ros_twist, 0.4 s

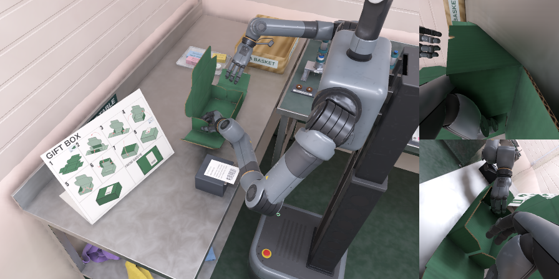R 485 -319 128, 26 -2 -96, 4 100 0, 78, tips 16 -1 124, 28 94 125, 6 94 125, -17 93 122. L 535 -41 33, 80 3 -60, -4 100 0, 0, tips 16 -38 123, 24 -54 124, 6 -53 125, -13 -53 121. Base. Camera 125 924 1099, 25 -63 -74, -93 -37 0

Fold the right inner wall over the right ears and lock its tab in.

right_twist: {linear: {x: 0.026, y: -0.218, z: -0.017}, angular: {x: 0.08, y: 0.30, z: -0.02}}
right_gripper: {position: 0.080}
right_thumb: {thumb_x: 0.000, thumb_y: 0.000, thumb_z: 0.000}
right_index: {index_x: 0.000, index_y: 0.000, index_z: 0.000}
right_middle: {middle_x: 0.000, middle_y: 0.000, middle_z: 0.000}
right_ring: {ring_x: 0.000, ring_y: 0.000, ring_z: 0.000}
left_twist: {linear: {x: 0.000, y: 0.000, z: 0.000}, angular: {x: 0.00, y: 0.00, z: 0.00}}
left_gripper: {position: 0.000}
left_thumb: {thumb_x: 0.000, thumb_y: 0.000, thumb_z: 0.000}
left_index: {index_x: 0.000, index_y: 0.000, index_z: 0.000}
left_middle: {middle_x: 0.000, middle_y: 0.000, middle_z: 0.000}
left_ring: {ring_x: 0.000, ring_y: 0.000, ring_z: 0.000}
cmd_vel: {linear: {x: 0.000, y: 0.000}, angular: {z: 0.000}}
